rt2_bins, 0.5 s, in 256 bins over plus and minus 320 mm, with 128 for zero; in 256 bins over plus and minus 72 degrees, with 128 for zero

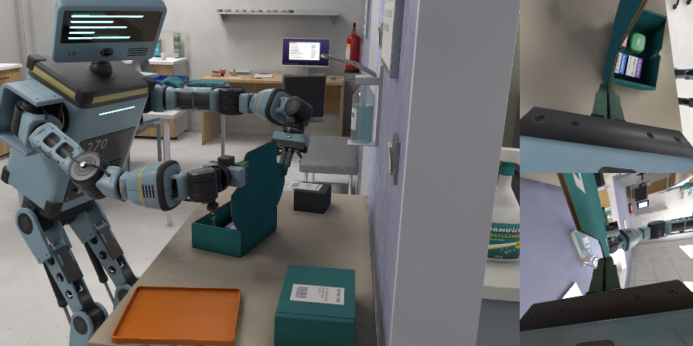R 669 -101 269, 0 100 -1, -100 0 1, 2. L 667 168 186, -1 -52 -85, -100 -1 2, 2. Base. Camera 1361 -1399 672, -43 86 -28, 89 45 1

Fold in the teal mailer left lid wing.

0 122 128 127 128 85 128 255 128 128 128 128 128 128 255 128 128 128
